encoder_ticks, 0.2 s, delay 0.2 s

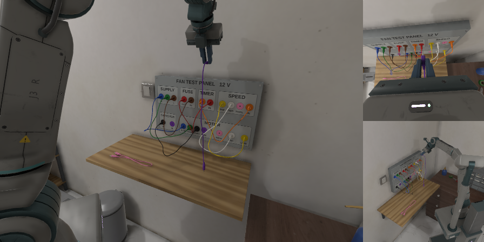R joints -4 11 21 72 7 61 -17, 591 240 494, 47 39 -79, 63 -78 -1, 10. Torso joints 555. Base. Camera 212 -313 487, 42 84 -34, 90 -44 2
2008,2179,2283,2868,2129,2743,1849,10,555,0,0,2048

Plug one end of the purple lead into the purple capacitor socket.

2010,2186,2281,2888,2129,2720,1845,0,555,0,0,2048
